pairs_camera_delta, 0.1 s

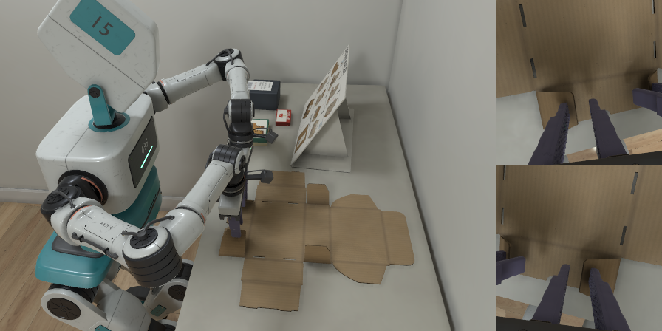R -29 160 1202, 6 67 74, -11 74 -66, 30. L -18 94 1293, 1 91 41, -12 41 -90, 30. Base. Camera 893, -3 -81 -59

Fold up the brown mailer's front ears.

R: position x=+0 y=+14 z=+12 rotation rx=+2.4 ry=+0.1 rz=-0.2 | L: position x=+0 y=+16 z=+9 rotation rx=-2.2 ry=-0.2 rz=+0.4 | base forward=+0 left=+0 turn_left=+0.0
